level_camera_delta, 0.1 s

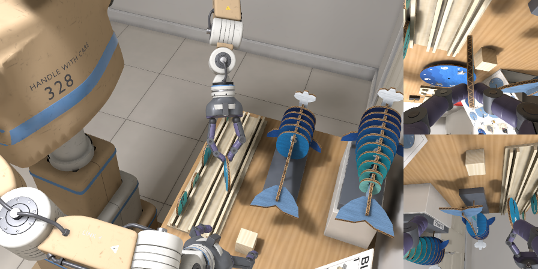R 59 798 458, 40 67 62, -84 0 55, 89, tips 0 -53 146, 0 53 146. L 65 846 728, 5 72 -69, 100 0 7, 0, tips 0 9 145, 0 -8 146. Base. Camera 1007, 0 73 69, 100 0 0

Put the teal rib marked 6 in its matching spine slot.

R500500500500500500499t500500500i500500500 L518485514500483500499t500488494i500520490 B500500500
